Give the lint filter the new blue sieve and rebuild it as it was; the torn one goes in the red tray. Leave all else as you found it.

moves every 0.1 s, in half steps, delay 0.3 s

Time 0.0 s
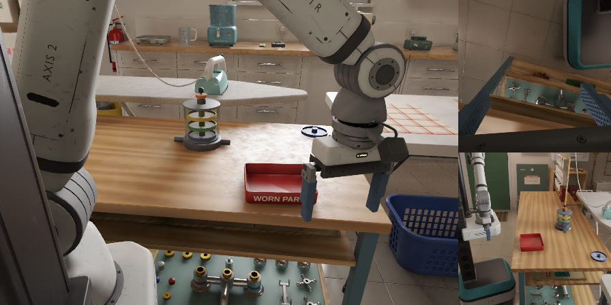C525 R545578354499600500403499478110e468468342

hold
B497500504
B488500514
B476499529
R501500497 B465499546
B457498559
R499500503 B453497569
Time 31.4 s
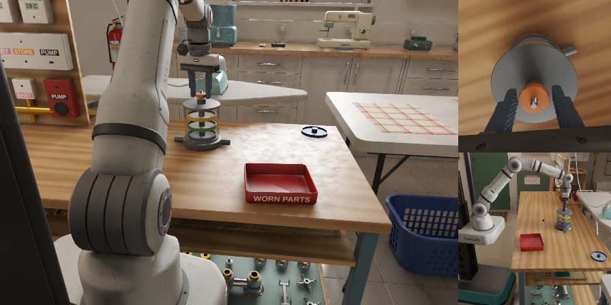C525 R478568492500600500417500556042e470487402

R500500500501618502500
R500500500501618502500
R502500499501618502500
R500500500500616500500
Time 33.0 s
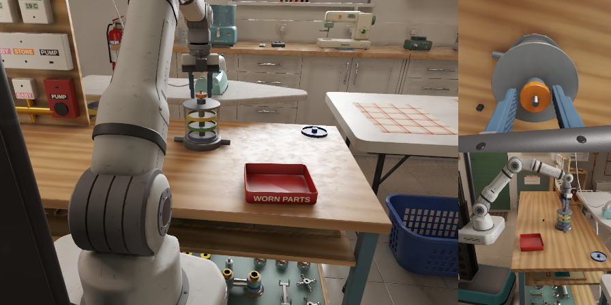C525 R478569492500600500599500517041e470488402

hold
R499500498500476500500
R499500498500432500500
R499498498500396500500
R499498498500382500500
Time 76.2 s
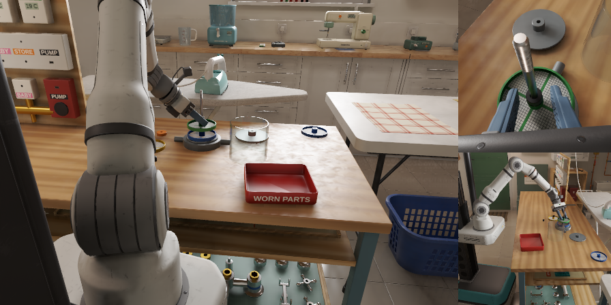C525 R480590492565571529541500409037e453490404

hold
hold
hold
hold
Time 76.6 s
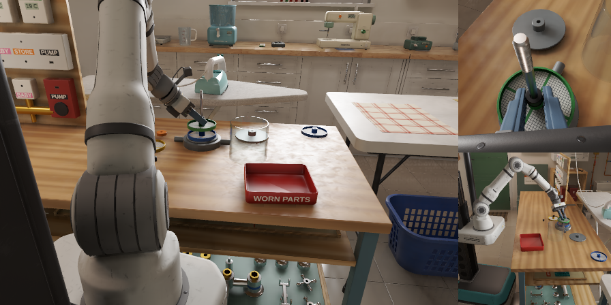C525 R480590492565571529541500409019e453490404

R499484498
R499466498
R499442498
R500422500
R499402498
R499392498
R499392498
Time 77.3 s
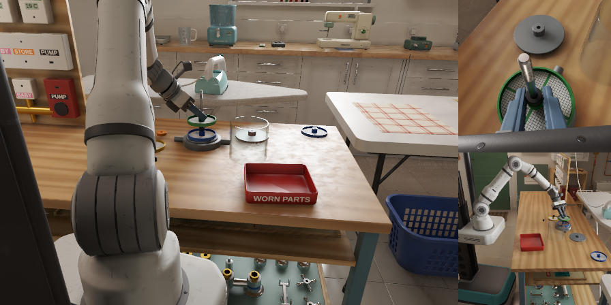C525 R480584492565571529541500409019e454487401

R498400496
R498422488
R493448474
R490478451
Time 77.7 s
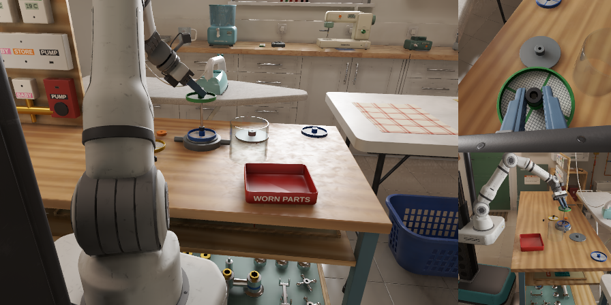C525 R480563492564571529541500409019e455481393

R486502431
R481526413
R480544407
R482562410
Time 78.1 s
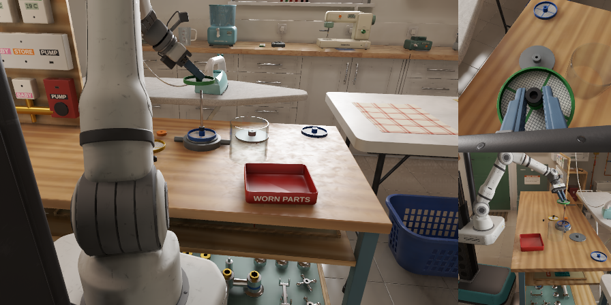C525 R479552488565571529541500409019e455476385

R483572416
R484584427
R484592436
R487600450
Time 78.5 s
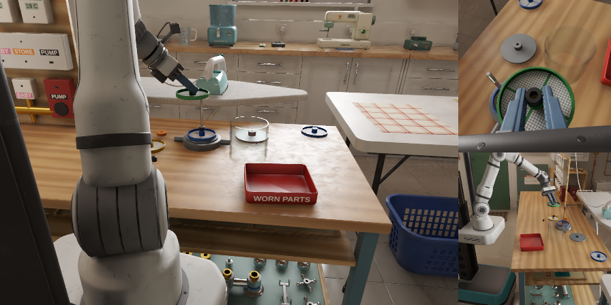C525 R475560469565570529541500409019e455471374

R492606464
R494608476
R497604486
R498588492
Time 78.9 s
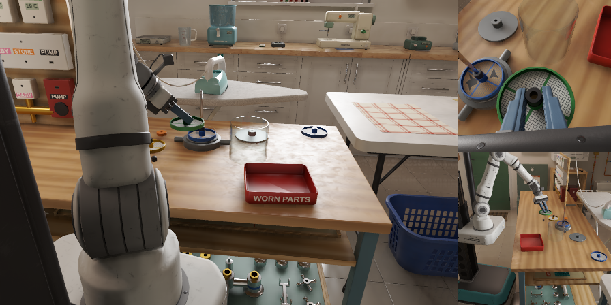C525 R472578456565570529541500409019e453471375

R499568498
R500544500
R500526500
R500512500
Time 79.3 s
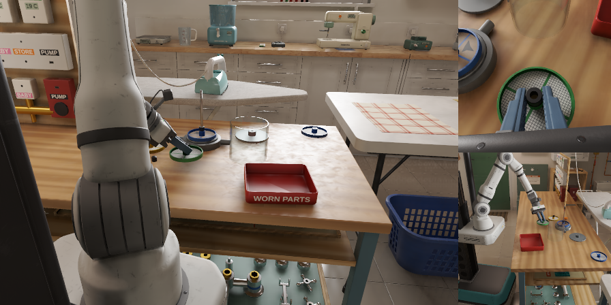C525 R472598452565571529541500409019e448478387

R500504500500498500519
hold
hold
hold
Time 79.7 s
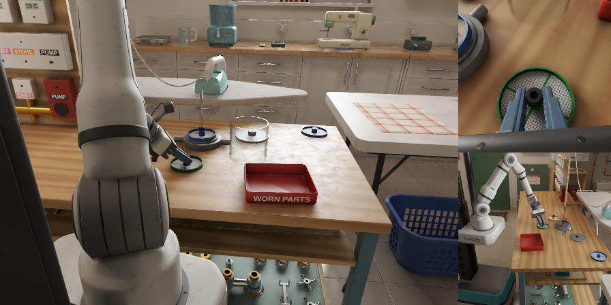C525 R472605452565571529541500409019e447482392

hold
hold
R482480492
R465460485
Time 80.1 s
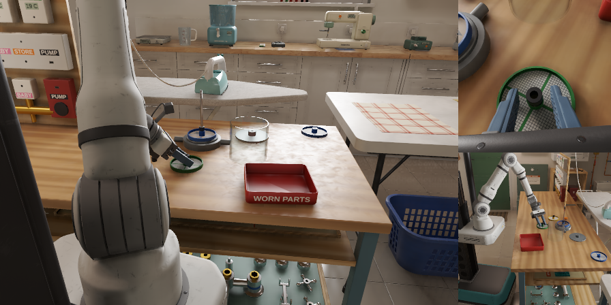C525 R472605452565571529541500409038e447482392

R457450487
R465452503
R480458540
R496460574
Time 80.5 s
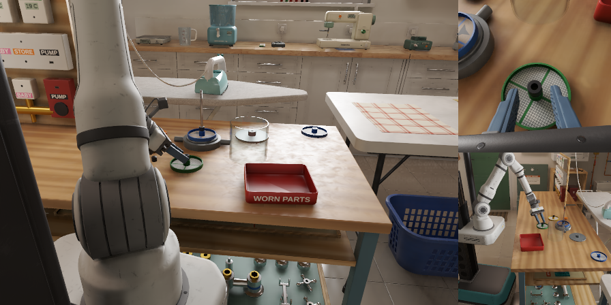C525 R466599450565570529542500409038e445478386

R512468600
R520474610
R525480611
R528486608
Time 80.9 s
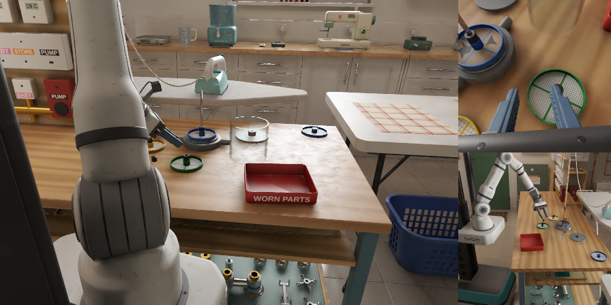C525 R464591463564571529541500409038e446479388

R530496591
R528504566
R519506535
hold
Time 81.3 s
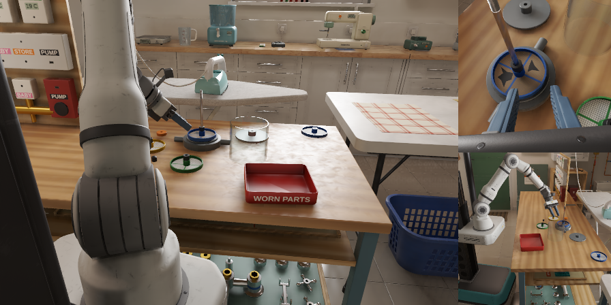C525 R469588482564571529541499409038e448484396

hold
hold
R518518508
R535538515
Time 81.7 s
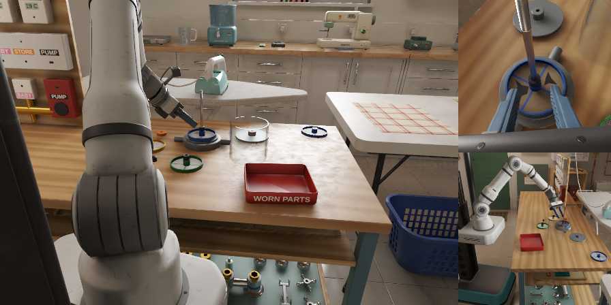C525 R472589489564571529542500409038e449488401

R543548518
R535538515
R521522509
hold
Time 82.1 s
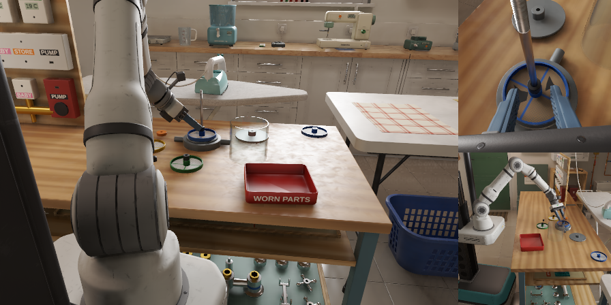C525 R476594491564571529541500409038e451490404

hold
hold
R500500500500502500462
hold
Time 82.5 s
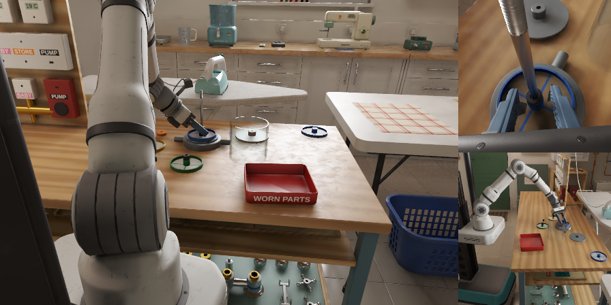C525 R480598492564571529542500409038e453493407

R500500500500500500500
hold
hold
hold
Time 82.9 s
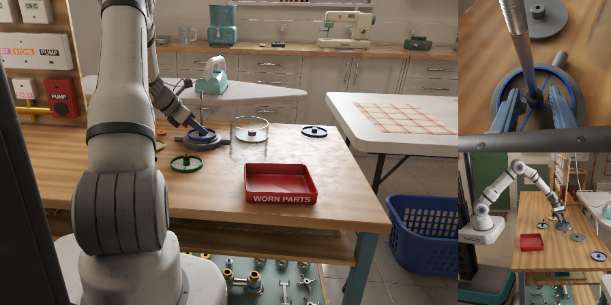C525 R480598492565571529541500409030e453493408

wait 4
R499484498
R499466498
R499442498
R500426500
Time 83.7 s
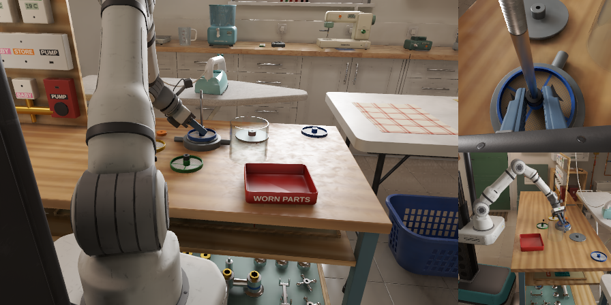C525 R480598492565571529541500409019e453493407

R500410500
R500402500
R500410500
R499428498
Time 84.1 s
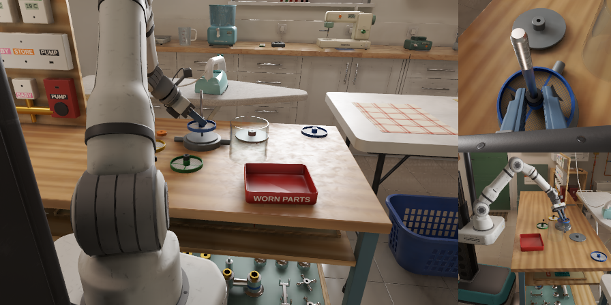C525 R480588492564571529541500409019e453489403

R500452500
R499470498
R500486500
hold
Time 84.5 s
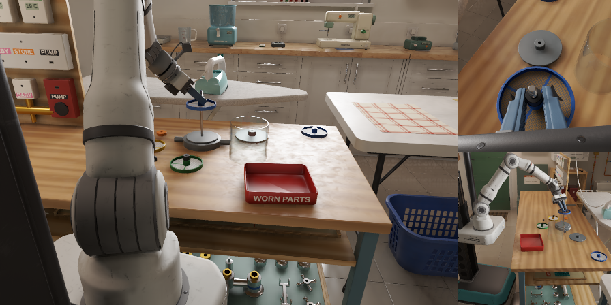C525 R480571492564571529541500409019e454483395

hold
hold
hold
R499482498
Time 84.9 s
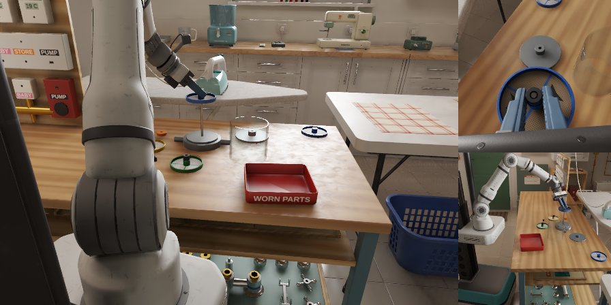C525 R480567492565571529541500409019e455482394

R499464498
R499440498
R503432496
R509438484500502500500
R523456467500504500500
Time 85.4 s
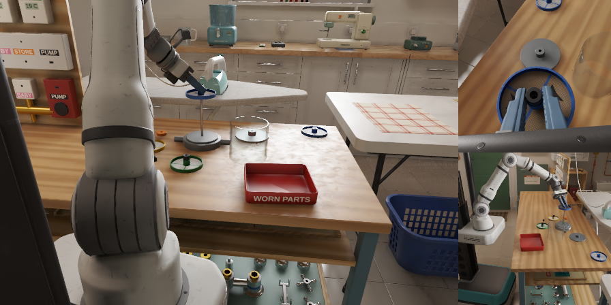C525 R480561492565571529541500409019e455480392

R543482445500508500500
R558498426500510500500
R568516412500512500500
R570524406500512500500
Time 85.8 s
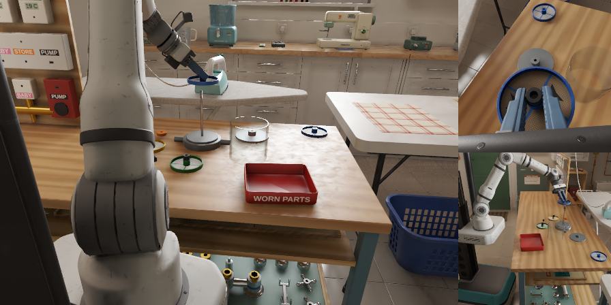C525 R483551488565571528540500408019e456477387

R571532403500514500500
R571534403498514501500
R570538406497516499500
R569542409499516498500
